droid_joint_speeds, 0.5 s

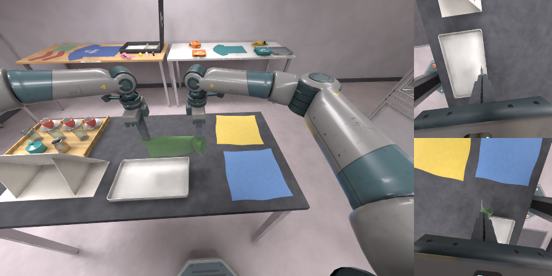R joints 90 14 -90 88 -91 90 -17, 623 6 203, 1 0 -100, -100 -3 -1, 2. L joints 101 42 -106 102 -84 79 -31, 618 238 205, 1 -1 -100, 100 3 1, 2. Torso joints 802. Base. Camera 139 -3 679, 70 -4 -72, -5 -100 0

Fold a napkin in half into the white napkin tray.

[-0.01, -0.16, 0.00, 0.21, -0.01, 0.00, 0.39, 0.98, 0.07, 0.33, -0.08, 0.36, -0.06, 0.00, 0.03, 0.98, -0.001, 0.000, 0.000, 0.000]
